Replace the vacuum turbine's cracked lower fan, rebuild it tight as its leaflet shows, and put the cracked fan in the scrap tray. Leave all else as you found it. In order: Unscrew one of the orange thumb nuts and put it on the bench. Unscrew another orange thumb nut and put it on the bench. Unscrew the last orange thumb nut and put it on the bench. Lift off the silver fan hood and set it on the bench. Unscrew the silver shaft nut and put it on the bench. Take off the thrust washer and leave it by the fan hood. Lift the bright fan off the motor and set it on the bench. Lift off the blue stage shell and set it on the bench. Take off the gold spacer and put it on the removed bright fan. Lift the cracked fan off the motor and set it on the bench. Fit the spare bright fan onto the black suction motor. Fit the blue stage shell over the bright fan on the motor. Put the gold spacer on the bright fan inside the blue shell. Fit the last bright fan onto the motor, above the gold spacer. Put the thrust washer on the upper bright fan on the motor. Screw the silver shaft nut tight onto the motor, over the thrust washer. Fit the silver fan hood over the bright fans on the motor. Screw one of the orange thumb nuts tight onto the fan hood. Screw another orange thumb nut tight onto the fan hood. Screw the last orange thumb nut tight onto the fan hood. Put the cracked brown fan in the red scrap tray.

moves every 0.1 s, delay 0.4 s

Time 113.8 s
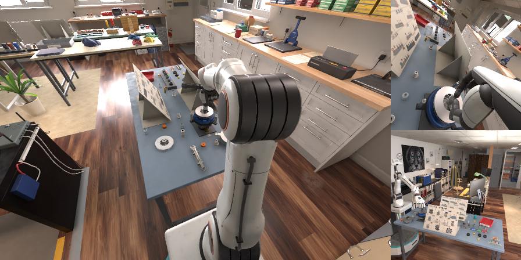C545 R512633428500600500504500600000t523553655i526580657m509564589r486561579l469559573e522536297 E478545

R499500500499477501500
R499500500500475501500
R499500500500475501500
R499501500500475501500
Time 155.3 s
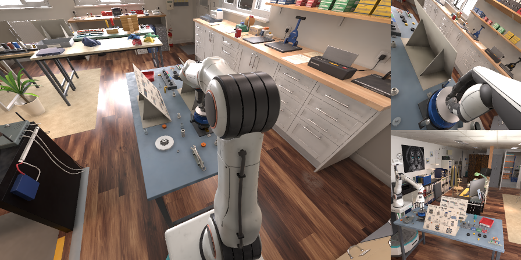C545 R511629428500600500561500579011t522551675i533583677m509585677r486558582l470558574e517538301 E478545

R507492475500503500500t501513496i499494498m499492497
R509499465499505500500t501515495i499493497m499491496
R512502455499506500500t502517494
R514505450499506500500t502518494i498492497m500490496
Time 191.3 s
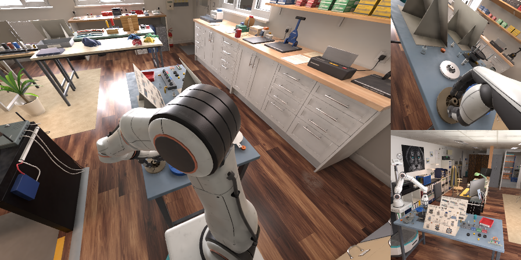C545 R445665358500600500560500580030t522541676i534591678m509594677r486557593l470555584e499537287 E478545

R501480501t499489502i501506501m501503501r500500503l500500502
R502481503t499486503i501508502m501504502l500499503
R503485510t499487503r500500503l500500503
R504488519t499494502l500500502
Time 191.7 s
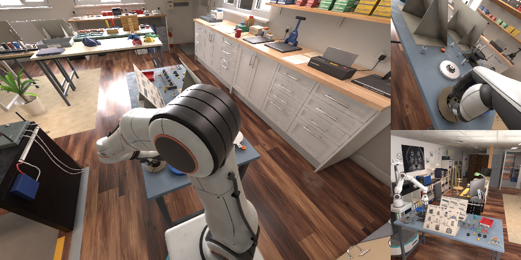C545 R446663357500600500560500580012t523554674i533585676m508589676r486557589l470556581e501537286 E478545

R507488530t500498500
R509486541
R510484548
R511485548
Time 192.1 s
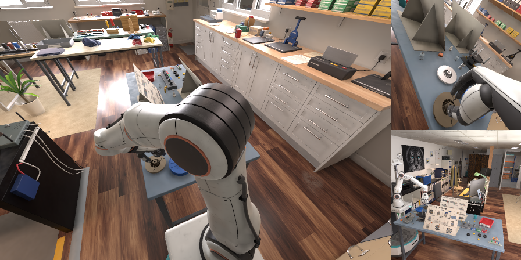C545 R446656362500600500560500580032t521539677i534593678m509593678r486557593l470556584e503536286 E478545

R510489543
R507495534
R505504524
R503513514
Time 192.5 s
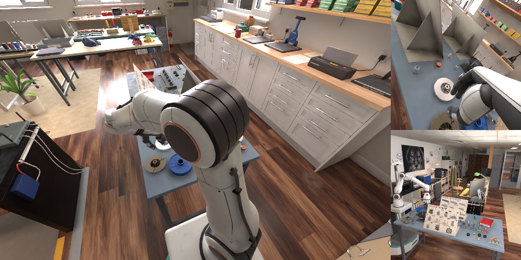C545 R450650381500600499560501580032t521540676i534593678m509593678r486557593l469556584e502538292 E478545

R502518506
R501519501
R501514499
R501506499
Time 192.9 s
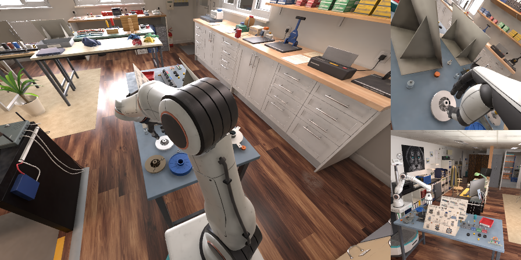C545 R452652393500600499560501580032t522540676i534593678m509593678r486557593l469556584e499540298 E478545

hold
R501499499
hold
hold
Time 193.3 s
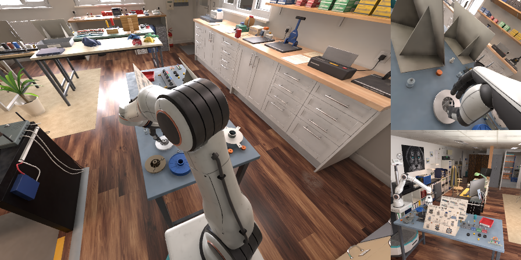C545 R452658394500600500560500580032t522540676i534593678m509593678r486557593l469556584e498541300 E478545

hold
R502499499
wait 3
R502504499
R503510499
R503513500
R502512500
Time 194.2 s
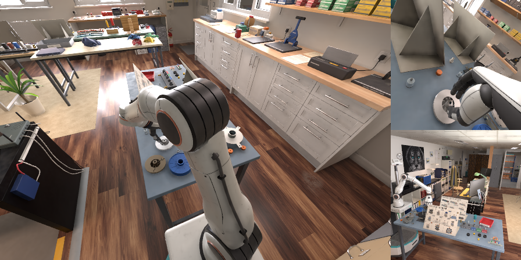C545 R452658393500600500560500580032t522540676i534593678m509593678r486557593l469556584e498541300 E478545

R501510499
R501507499
R501503499
hold
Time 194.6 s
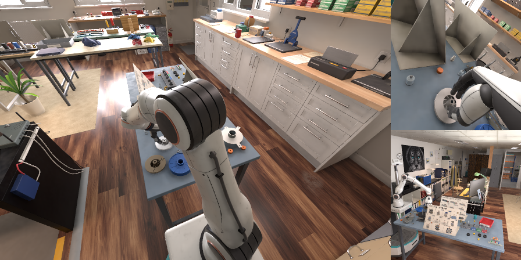C545 R453663393500600500560500580032t522540676i534593678m509593678r486557593l469556584e496542301 E478545

hold
Rt500505501i500494500m500494500
R501499500t500510501i500488500m500488500
Rt500512500i500488499m500488499
Rt500507499i500493499m500494499
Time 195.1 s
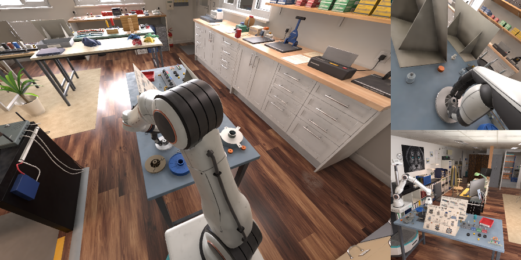C545 R453665393500600500560500580032t522540676i534593678m509593678r486557593l469556584e496543302 E478545

Rt500501499i500499499
Rt500509497i499496499m499495498r500500499l501500499
Rt501518494i498492497m499491496r500500496l501500496
Rt502524492i498489497m499488495
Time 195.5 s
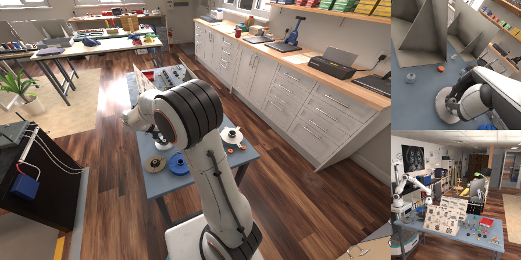C545 R453665394500600500560500580014t522547677i534582678m509584678r486557593l469556584e496543302 E478545

Rr500500496l501501496
Rr500500496l501501496
Ri498490496r500500496
Rr500501496l500501497
Rr500501496l500501497
